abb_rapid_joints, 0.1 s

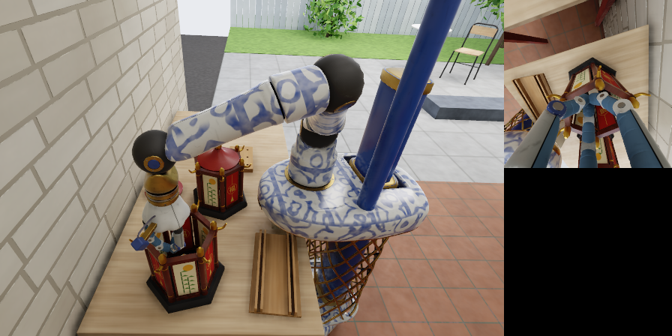R joints -74 46 -62 95 43 66 56, 473 258 240, 1 -1 -100, 57 -82 2, 0, tips 0 -5 147, 8 5 147, -6 5 148. Torso joints 591. Base. Camera 387 682 765, -16 -79 -60, -99 16 4
MoveAbsJ [-73.9,45.9,-62.5,95.0,43.1,66.2,55.6], vmax, fine, tool0;
g_MoveTo 0.0;
Set_thumb [0.0,-4.8,147.2];
Set_index [7.9,4.8,146.8];
Set_middle [-6.5,5.2,148.0];
Set_torso [591.4];
Set_base [0.0,0.0,0.0];

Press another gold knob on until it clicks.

MoveAbsJ [-81.2,42.3,-66.0,103.0,42.6,64.0,55.6], vmax, fine, tool0;
Set_thumb [0.0,-1.1,145.7];
Set_index [4.4,2.4,144.9];
Set_middle [-2.0,1.5,145.3];
